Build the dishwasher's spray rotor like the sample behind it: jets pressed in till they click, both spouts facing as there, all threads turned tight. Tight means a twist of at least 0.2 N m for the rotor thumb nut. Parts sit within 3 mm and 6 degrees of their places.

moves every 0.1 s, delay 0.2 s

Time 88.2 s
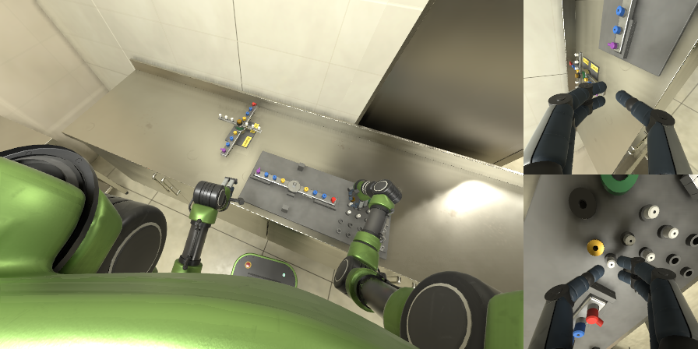C562 R612720333503600492532492406018t500482645i512517646m488517647e568653249 L470682337519564574484577438013t500516645i512486646m488486646e441647224

R500513500t500503500i500497500m500496500
R500510500t500504500i500496500m500495500
R500507500i500496500m500495500
R499504499t500504500i500496500m500495500
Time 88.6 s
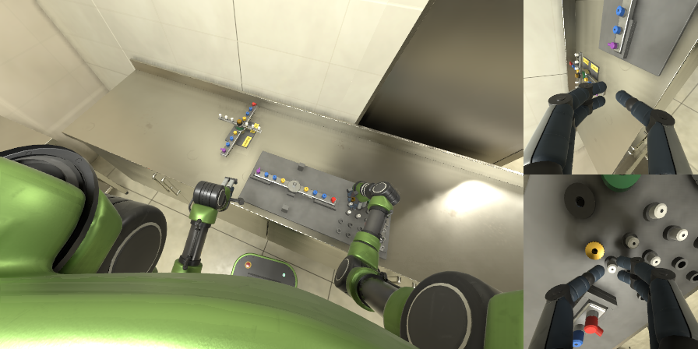C562 R612724333502600493533493406015t500484645i512516646m488515647e568653250 L470682337519564574484577438013t500516645i512486646m488486646e441647224

Rt500504500i500496500m500495500
Ri500496501m500499500
R500498499t500499500i500495500
R500492499t500502499i500499499m500497499
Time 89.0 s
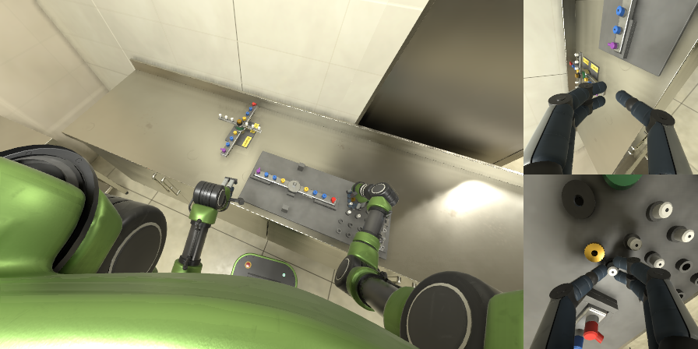C562 R612725333502600493532493406007t500487645i512511647m488511647e568653250 L470682337519564574484577438013t500516645i512486646m488486646e441647224

R501484499t500505498i500497498m500494498
R507479500500501500500t500507498m500494498
R516478502500502500500
R533482505500504500500i500497498m500494498
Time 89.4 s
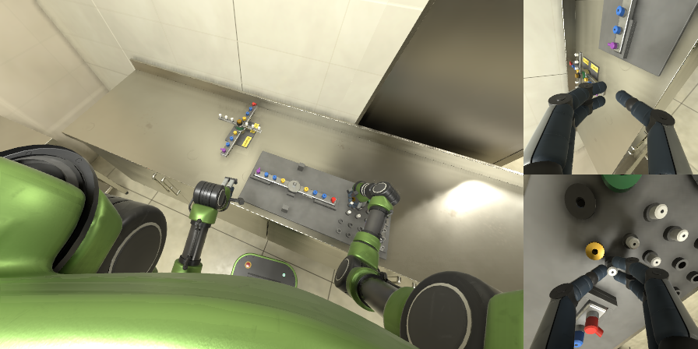C562 R612722333502600493533493406005t500488645i512510646m488510647e568653250 L470682337519564574484576438013t500516645i512486646m488486646e441647224

R548487508500505500500i500496498
R559491509500506500500
R564491510500507500500
R566491510500508500500t500506498
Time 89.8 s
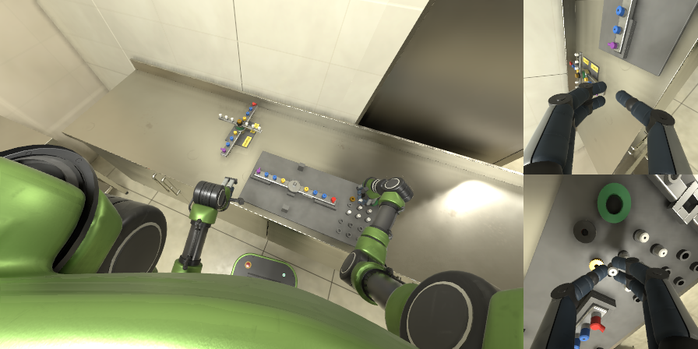C562 R623717335502600493528493404004t500488645i512510646m488510647e573652254 L470682337519564574484577438013t500516645i512486646m488486646e441647224

R565490509500508500500t500507497i500496499m500493497
R559491508500507499500m500492497
R552492507500506499500t500507497i500495499
R541495506500504499500i500495498
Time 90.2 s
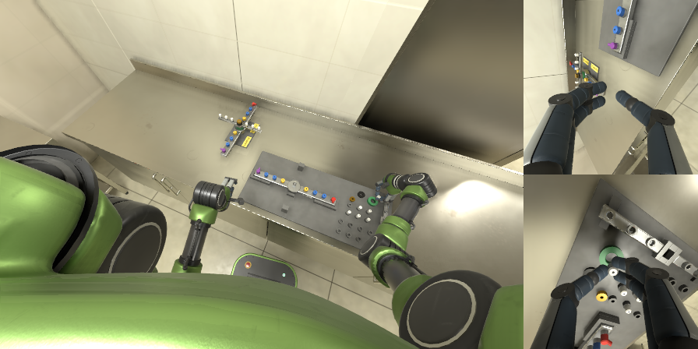C562 R642715338501600493521493402004t500489645i512510646m488510647e586645263 L470682337519564574484576438013t500516645i512486646m488486646e440647224

R531497504500503500500
R517499502
hold
R501499499500501499500
